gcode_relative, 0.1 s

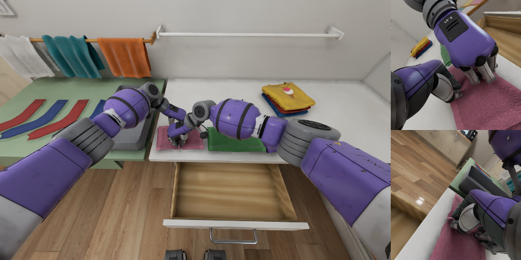R 485 76 822, 0 2 -100, 1 100 2, 3, tips 15 35 124, 21 53 126, 6 53 126, -13 49 122. L 571 77 822, 0 0 -100, 0 100 0, 2, tips 17 -35 124, 22 -52 126, 9 -52 126, -13 -47 122. Base. Head 0 52. Camera 141 0 1355, 62 0 -78, 0 -100 0

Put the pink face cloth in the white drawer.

T1 G91 G1 X-0.2 Y-0.2 Z3.2 A-0.1 B0.1 C0.2 S0.0
T2 G91 G1 X-0.3 Y0.0 Z3.1 A0.0 B0.0 C0.0 S0.0
